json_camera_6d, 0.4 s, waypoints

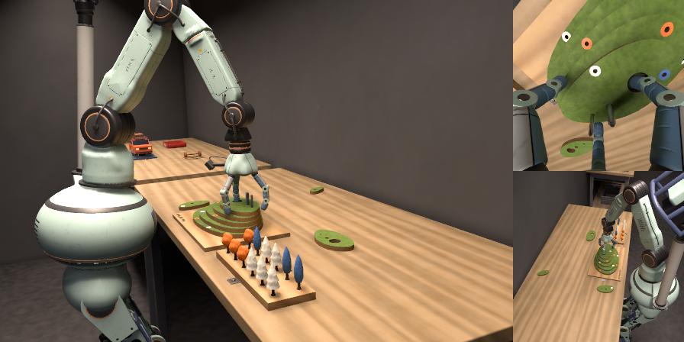R -38 95 1282, 4 98 19, 66 -17 73, 102, tips 0 -59 146, 51 30 147, -51 30 147. Base. Camera 397, -4 -98 -19
{"arm": {"position": [-0.038, 0.095, 1.282], "rotation": [-0.748, -0.093, 0.658, 0.663, -0.166, 0.730], "gripper": 0.102, "thumb": [0.000, -0.059, 0.146], "index": [0.051, 0.030, 0.147], "middle": [-0.051, 0.030, 0.147]}, "base": [0.000, 0.000, 0.000]}

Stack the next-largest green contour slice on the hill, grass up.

{"arm": {"position": [-0.023, 0.053, 1.272], "rotation": [-0.747, -0.097, 0.658, 0.664, -0.169, 0.729], "gripper": 0.103, "thumb": [0.000, -0.060, 0.146], "index": [0.050, 0.030, 0.147], "middle": [-0.051, 0.029, 0.147]}, "base": [0.000, 0.000, 0.000]}
